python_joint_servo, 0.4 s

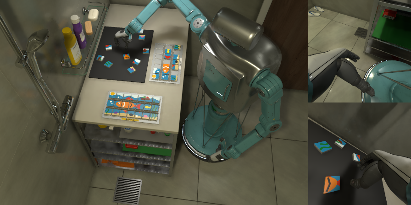R joints 62 101 -79 106 48 -55 88, 372 -632 866, 0 1 -100, 48 -88 -1, 44, tips 15 17 124, 21 76 126, 5 76 125. L joints -8 18 -16 68 52 -36 1, 213 190 472, -42 -51 -75, -87 -3 50, 96, tips 15 12 123, 21 -106 124, 4 -106 125. Torso joints 262. Base. Camera 954 572 2219, -31 -44 -84, -82 57 0
right.servo_j([1.084, 1.770, -1.372, 1.843, 0.843, -0.959, 1.539])
right.gripper.move(0.044)
right.move_thumb(0.015, 0.017, 0.124)
right.move_index(0.021, 0.076, 0.126)
right.move_middle(0.005, 0.076, 0.125)
left.servo_j([-0.142, 0.307, -0.278, 1.179, 0.907, -0.636, 0.019])
left.gripper.move(0.096)
left.move_thumb(0.015, 0.012, 0.123)
left.move_index(0.021, -0.106, 0.124)
left.move_middle(0.004, -0.106, 0.125)
torso.move(0.262)
base.move(0.000, 0.000, 0.000)

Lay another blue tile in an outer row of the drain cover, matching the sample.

right.servo_j([1.112, 1.610, -1.300, 1.654, 0.875, -1.207, 1.679])
right.move_index(0.021, 0.077, 0.126)
right.move_middle(0.005, 0.075, 0.125)
